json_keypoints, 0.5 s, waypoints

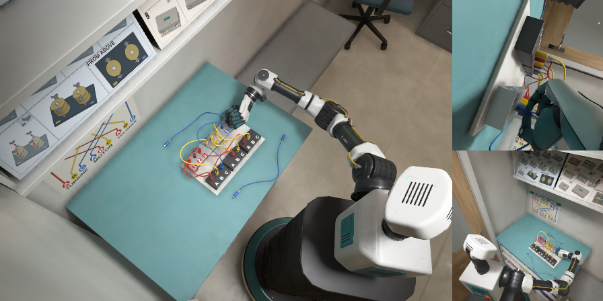R 508 -439 64, 85 34 -41, -37 93 0, 1, tips 17 34 106, 19 57 108, 7 44 67, -10 42 59, -21 41 54. Base. Camera 446 237 1272, 3 -41 -91, -98 -18 5
{"arm": {"points": [406.5, -479.5, 113.5, 512.0, -448.8, 64.1, 504.1, -429.0, 64.1], "thumb": [17.5, 34.1, 106.4], "index": [18.8, 57.0, 108.0], "middle": [6.7, 44.0, 66.7], "ring": [-9.9, 41.8, 59.5], "little": [-21.3, 40.9, 53.8]}, "base": [0.0, 0.0, 0.000]}

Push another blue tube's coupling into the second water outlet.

{"arm": {"points": [407.4, -481.7, 103.8, 512.7, -450.3, 54.4, 505.3, -431.8, 54.4], "thumb": [21.0, 56.0, 92.4], "index": [23.0, 37.2, 93.3], "middle": [6.7, 45.1, 63.4], "ring": [-9.9, 42.8, 56.5], "little": [-21.6, 42.1, 50.8]}, "base": [-0.1, -0.1, 0.000]}
